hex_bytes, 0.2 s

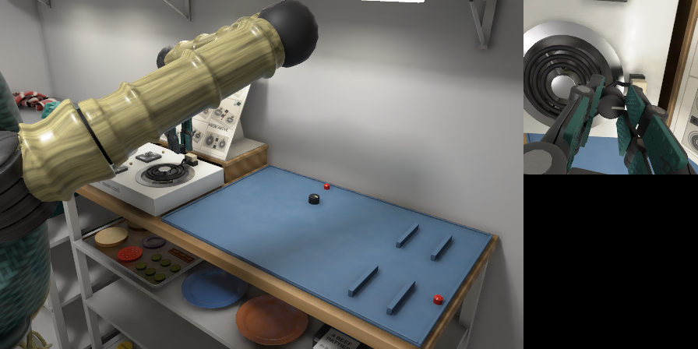R -232 450 1216, 0 100 -1, 79 0 61, 26. Base. Camera 1444, 0 41 91, 100 0 0

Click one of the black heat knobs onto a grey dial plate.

A4172C7B47FB80E845FFF800800800
